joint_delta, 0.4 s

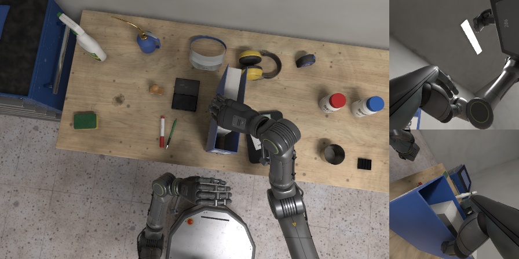R joints 72 -6 79 30 -101 -56, 751 102 295, 49 -1 -87, 0 100 -1, 66, tips 22 14 148, 25 98 149, 4 98 149, -15 97 144, -33 101 130. L joints 11 9 118 127 -60 -65, 465 76 251, 7 -100 0, 3 0 -100, 24, tips 18 -35 148, 25 -76 150, 5 -77 149, -15 -77 145, -33 -79 130. Torso joints 756. Camera 569 209 1170, 12 0 -99, 13 -99 1

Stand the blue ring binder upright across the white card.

R533514493519490520485t497536492i500479497m501490498r500496500l499498500 L499500501500499500499t500500501i500500500m500500500r500500500l500500500
